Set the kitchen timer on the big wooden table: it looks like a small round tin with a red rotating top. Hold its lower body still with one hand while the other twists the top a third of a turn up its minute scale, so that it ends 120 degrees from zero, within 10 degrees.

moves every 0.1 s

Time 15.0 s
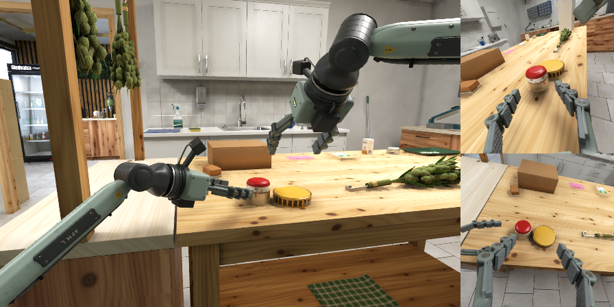C511 R535520381493567574600501509086e609488287 L503547393571531563566500425076e411568296

L478479480
L482482484
L487487489
L494494495
hold
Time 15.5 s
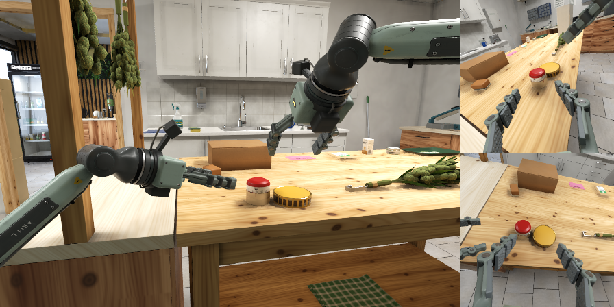C511 R535520381493567574600500509086e609488287 L493537384572531562566500425076e403566292

L500500500
hold
hold
hold
hold
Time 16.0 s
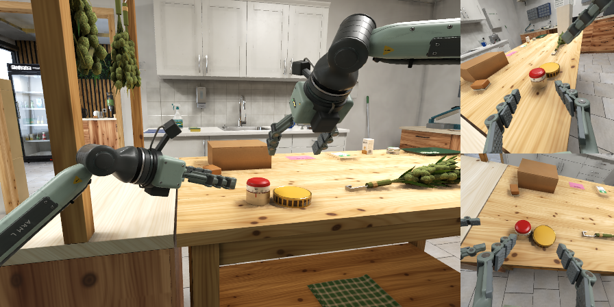C511 R535520381493567574600500509086e609488287 L493537384572531562566500424076e403566292

hold
hold
hold
hold
hold
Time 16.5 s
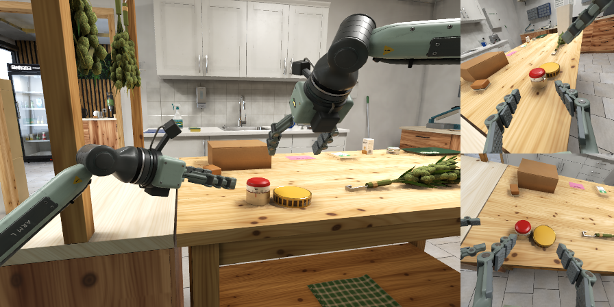C511 R535520381493567574600500509086e609488287 L493537384572531562566500424076e403566292

hold
hold
hold
hold
hold
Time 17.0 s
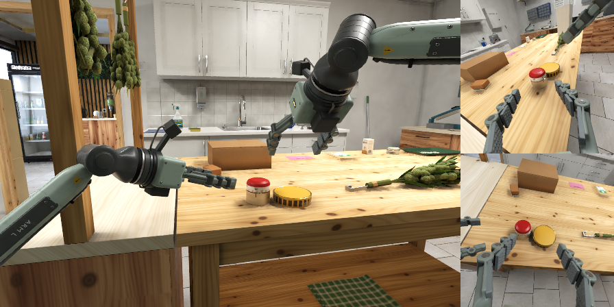C511 R535520381493567574600500509086e609488287 L493537384572531562566500424076e403566292

done
